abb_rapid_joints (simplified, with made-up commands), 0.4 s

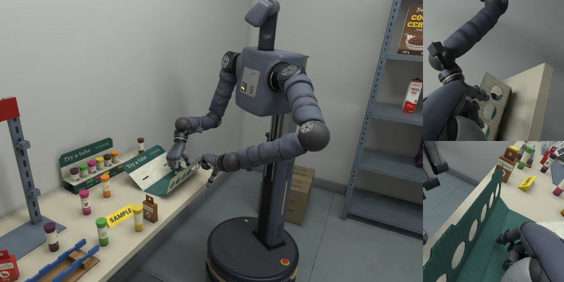R joints 10 13 -33 104 31 -67 5, 439 0 829, -15 23 -96, 81 58 1, 68, tips 15 -9 123, 15 104 124, 7 43 74, -10 40 66, -21 39 60. L joints 56 61 -101 111 -32 19 53, 377 109 866, 30 -42 -86, 21 90 -37, 73, tips 15 12 123, 14 -107 122, 6 -44 75, -10 -40 66, -21 -39 60. Torso joints 765. Base. Camera 888 1129 1502, -43 -82 -39, -89 45 4
T_ROB_R: MoveAbsJ [9.8,13.2,-32.5,104.4,30.6,-67.3,4.6], v10, fine, tool0;
T_ROB_R: g_MoveTo 67.5;
T_ROB_R: Set_thumb [15.1,-9.0,123.3];
T_ROB_R: Set_index [15.3,103.9,124.3];
T_ROB_R: Set_middle [6.5,43.1,74.3];
T_ROB_R: Set_ring [-9.7,40.0,66.0];
T_ROB_R: Set_little [-21.3,39.3,59.9];
T_ROB_L: MoveAbsJ [56.2,61.5,-101.3,111.5,-31.8,19.3,53.5], v10, fine, tool0;
T_ROB_L: g_MoveTo 73.0;
T_ROB_L: Set_thumb [15.1,12.3,123.0];
T_ROB_L: Set_index [14.0,-107.4,122.5];
T_ROB_L: Set_middle [6.1,-43.9,74.5];
T_ROB_L: Set_ring [-10.0,-39.8,65.9];
T_ROB_L: Set_little [-21.5,-38.7,60.0];
Set_torso [764.8];
Set_base [0.0,0.0,0.0];

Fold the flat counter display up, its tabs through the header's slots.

T_ROB_R: MoveAbsJ [12.5,16.7,-29.4,100.6,37.4,-66.1,0.0], v150, fine, tool0;
T_ROB_R: g_MoveTo 70.1;
T_ROB_R: Set_thumb [15.1,-11.8,123.3];
T_ROB_R: Set_index [15.3,105.8,122.9];
T_ROB_R: Set_middle [6.6,43.1,74.2];
T_ROB_R: Set_ring [-9.8,40.6,65.9];
T_ROB_R: Set_little [-21.2,39.3,59.8];
T_ROB_L: MoveAbsJ [56.6,61.4,-101.6,111.4,-31.9,19.2,53.9], v10, fine, tool0;
T_ROB_L: g_MoveTo 72.3;
T_ROB_L: Set_thumb [15.0,12.0,123.1];
T_ROB_L: Set_index [14.7,-106.1,123.2];
T_ROB_L: Set_middle [6.4,-43.7,75.0];
T_ROB_L: Set_ring [-10.0,-39.9,65.9];
T_ROB_L: Set_little [-21.2,-38.9,60.0];
